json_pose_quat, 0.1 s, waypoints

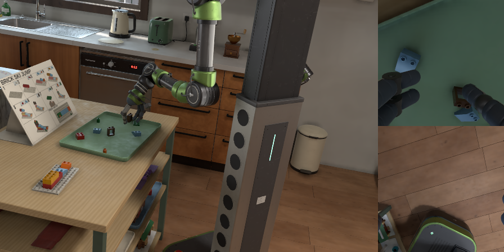R 307 -570 98, 4 -6 -100, -83 -56 0, 126, tips 0 -75 146, 12 74 147, -12 74 147. L 391 321 101, 19 6 -98, -26 97 1, 45, tips 0 32 145, 12 -30 147, -12 -30 147. Base. Camera -1173 1130 814, 75 -54 -38, -54 -83 12
{"right": {"position": [0.307, -0.570, 0.098], "rotation": [0.017, 0.882, -0.471, 0.031], "gripper": 0.126, "thumb": [0.000, -0.075, 0.146], "index": [0.012, 0.074, 0.147], "middle": [-0.012, 0.074, 0.147]}, "left": {"position": [0.391, 0.321, 0.101], "rotation": [0.098, -0.129, 0.987, 0.018], "gripper": 0.045, "thumb": [0.000, 0.032, 0.145], "index": [0.012, -0.030, 0.147], "middle": [-0.012, -0.030, 0.147]}, "base": [0.000, 0.000, 0.000]}

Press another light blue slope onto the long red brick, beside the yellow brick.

{"right": {"position": [0.307, -0.570, 0.099], "rotation": [0.017, 0.882, -0.470, 0.032]}, "left": {"position": [0.421, 0.272, 0.083], "rotation": [0.002, 0.064, 0.998, 0.002], "gripper": 0.044, "thumb": [0.000, 0.031, 0.145], "index": [0.012, -0.031, 0.147], "middle": [-0.012, -0.031, 0.147]}}
